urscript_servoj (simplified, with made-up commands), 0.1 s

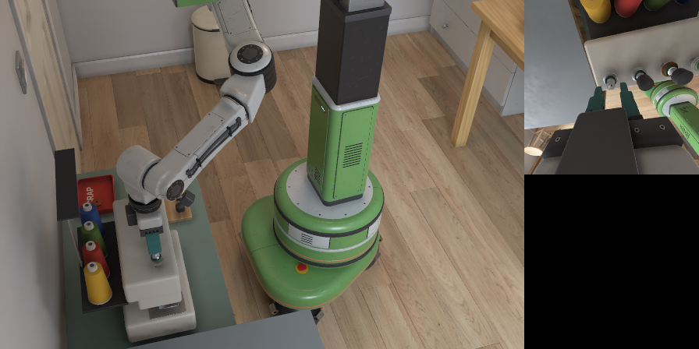R joints -94 81 101 62 -87 -76 36, 623 512 1026, 0 0 -100, -8 -100 0, 31. Torso joints 595. Base. Camera 709 1486 2128, -24 -69 -69, -94 33 0
servoj([-1.6492, 1.4148, 1.7627, 1.0766, -1.5180, -1.3309, 0.6345])
rq_move(170)
set_torso([0.595])
set_base([0.000, 0.000, 0.0000])

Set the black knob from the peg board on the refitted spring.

servoj([-1.6964, 1.4615, 1.7847, 1.2038, -1.5418, -1.3363, 0.5611])
rq_move(160)
